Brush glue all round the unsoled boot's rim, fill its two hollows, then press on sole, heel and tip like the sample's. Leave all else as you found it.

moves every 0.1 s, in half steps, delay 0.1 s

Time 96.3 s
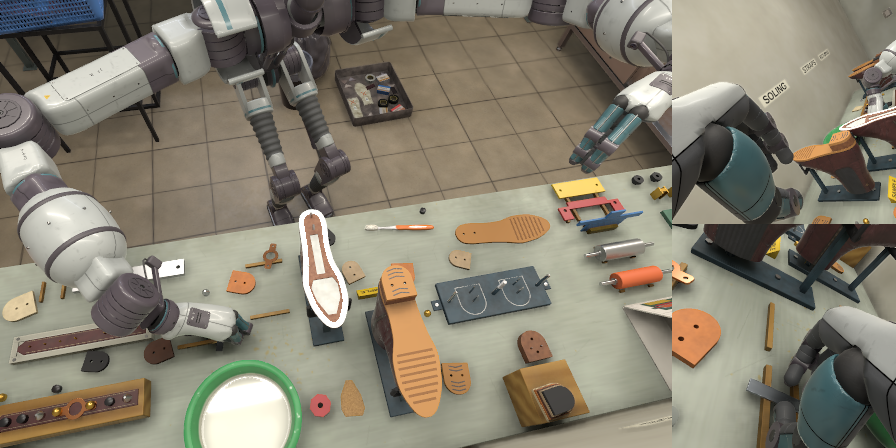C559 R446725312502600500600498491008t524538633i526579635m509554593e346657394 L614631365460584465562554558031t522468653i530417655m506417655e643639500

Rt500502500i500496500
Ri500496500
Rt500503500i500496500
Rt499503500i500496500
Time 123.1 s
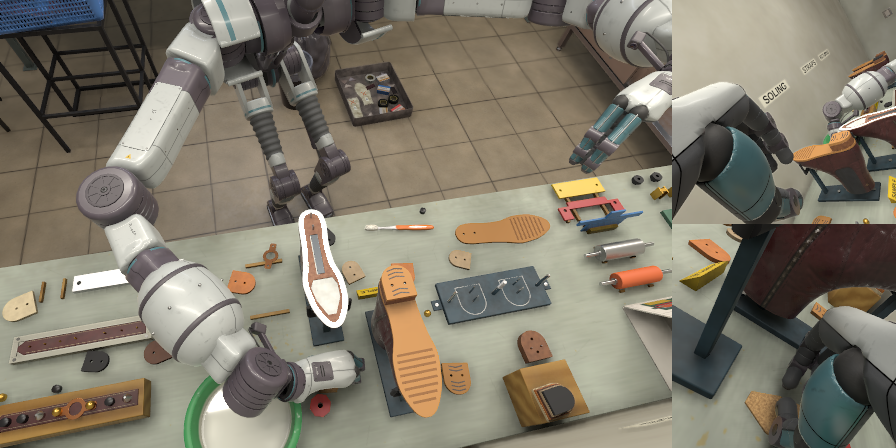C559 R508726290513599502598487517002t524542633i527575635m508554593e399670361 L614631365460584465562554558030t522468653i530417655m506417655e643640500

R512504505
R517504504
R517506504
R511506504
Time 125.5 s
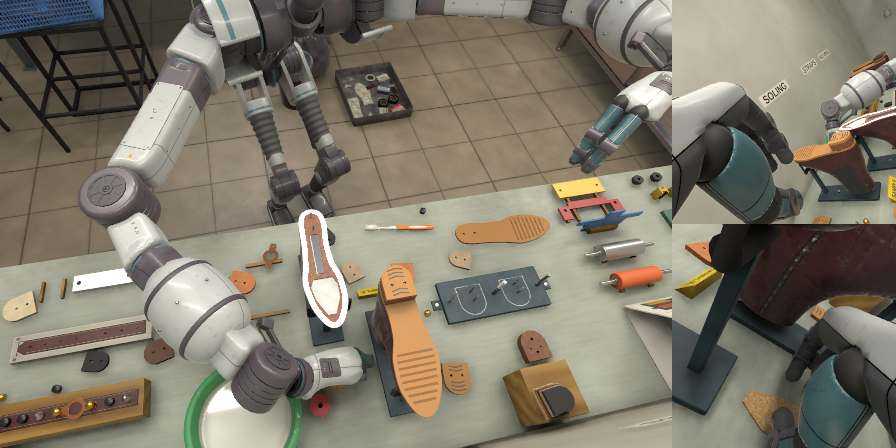C559 R510724291510599502598490517019t524531634i525586635m508554593e401669360 L614631365460584465562554558030t522468653i530417655m506417655e643640500

R492502499500500506500
R490502498500500506500
R493502498498500507500
R493502498
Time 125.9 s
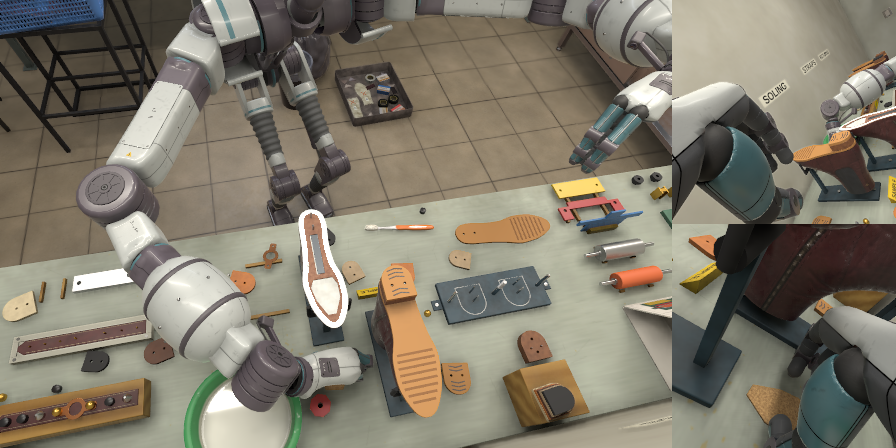C559 R508724291505600501599495516029t524524634i525593636m508554593e401668360 L614631365460584465562554558030t522468653i530417655m506417655e643640500

R494504500498502504500
R494508500500502503500
R497510500
R500510500
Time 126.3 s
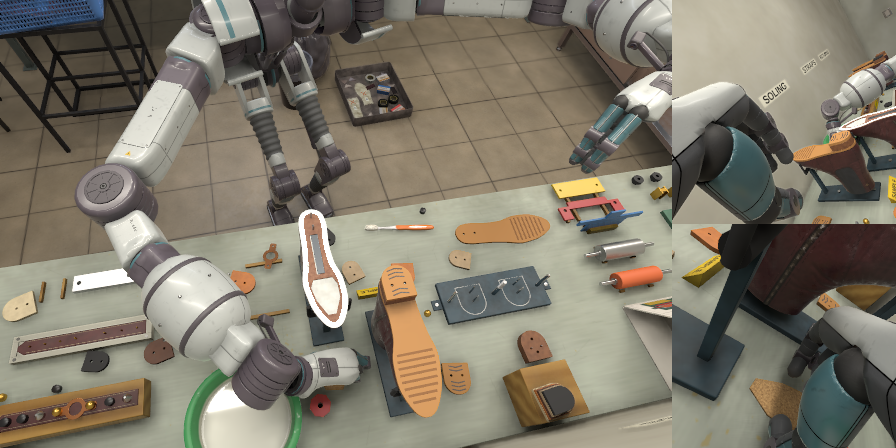C559 R507725291502600500599498515029t524524634i525593636m508554593e401667360 L614631365460584465562554558030t522468653i530417655m506417655e643640500

R502510499e502494499
R500512500e502496499
R500500500e500502500
Re500504500
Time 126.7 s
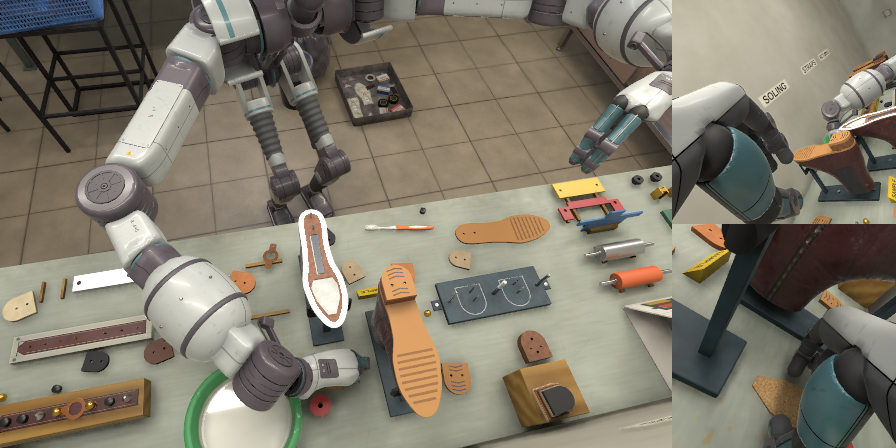C559 R507727291502600500599498515029t524524634i525593636m508554593e401667360 L614631366460584465562554558030t522468653i530417655m506417655e643640500

hold
hold
hold
hold
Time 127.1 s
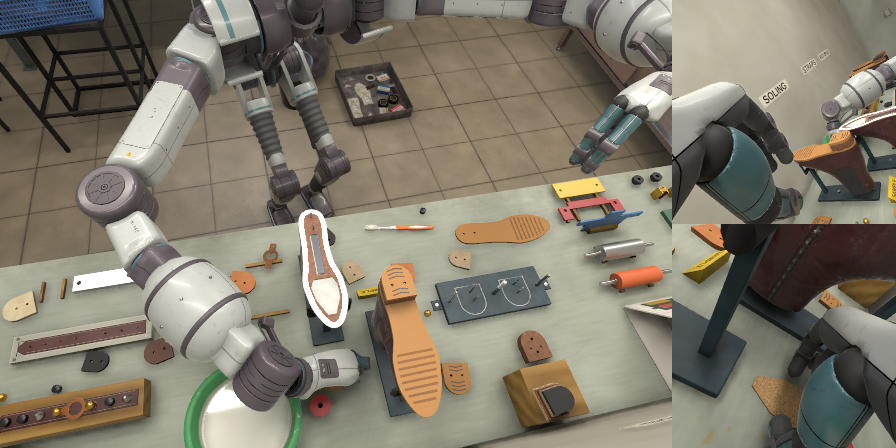C559 R507727291502600500599498515030t524524634i525593636m508554593e401667360 L614631365460584465562554558030t522468653i530417655m506417655e643640500

Rt500501499i500499499
Rt500504499i500495499
hold
R500502500t500503500i501495500
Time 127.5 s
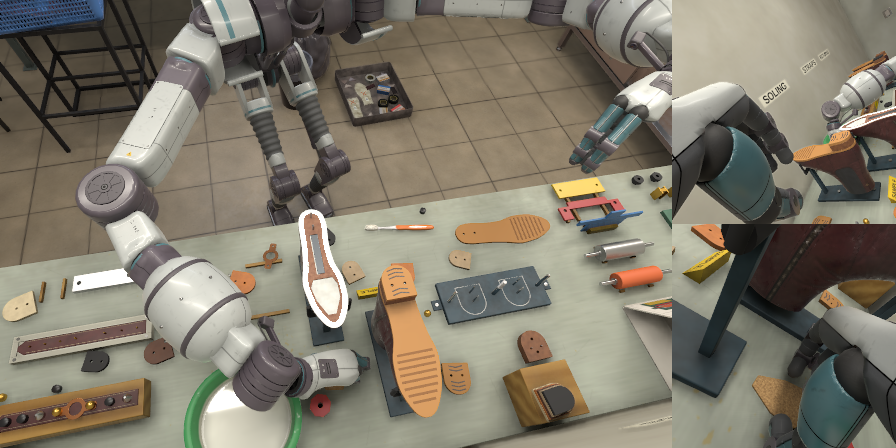C559 R507727291502600500599498515028t524525634i525591635m508554593e401667360 L614631365460584465562554558030t522468653i530417655m506417655e643640500

Rt500504500i501495500
Ri501495500
Rt500500499i500499499m500500499
Rt500502498i500497498m500500497
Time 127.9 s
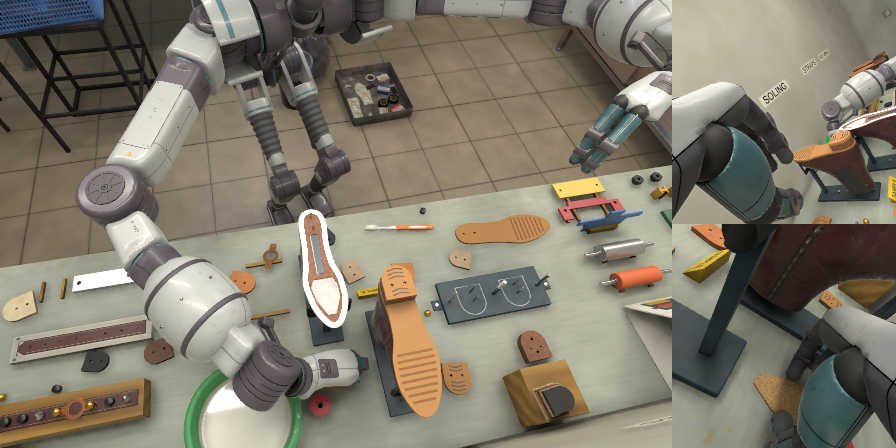C559 R507727291502600500599498515023t524528634i525587636m508554593e401668360 L614631365460584465562554558030t522468653i530417655m506417655e643640500

Rt500503498i500496498m500499496
R500502500t501504499m500500496
Ri501495499m500500496
Rm500500496
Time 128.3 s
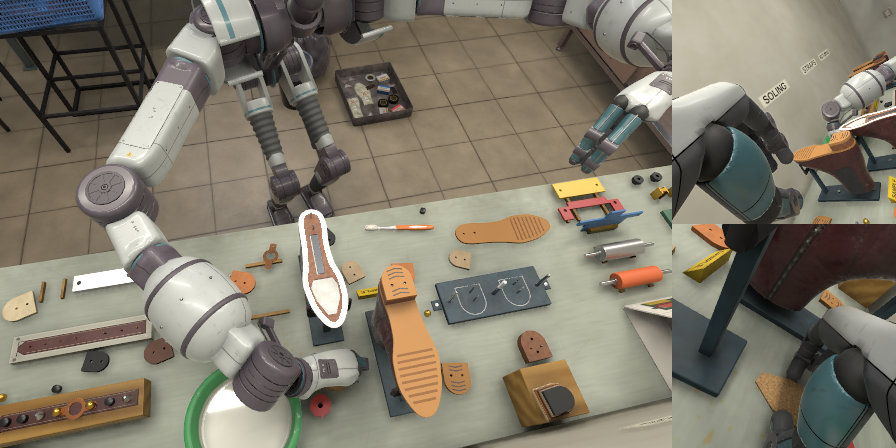C559 R507727291502600500599498515022t524528633i525587635m509554589e401668360 L614631365460584465562554558030t522468653i530417655m506417655e643640500

Rt500504499m500500496
hold
Rm500500496
hold
